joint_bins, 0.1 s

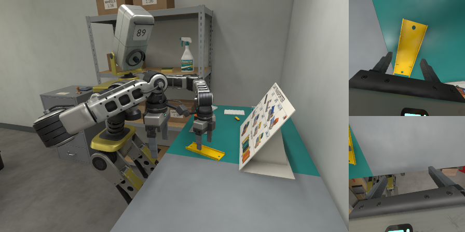R joints 144 86 -121 125 106 -107 41, 302 -354 969, 0 0 -100, 0 -100 0, 110. L joints 89 -6 -91 72 -90 89 51, 425 -104 846, 0 0 -100, 44 90 0, 75. Torso joints 311. Base. Camera 494 -899 1294, -23 90 -37, 97 23 -4

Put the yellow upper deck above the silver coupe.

128 128 128 128 128 128 128 255 125 127 126 126 126 125 127 173 128 128 128 128
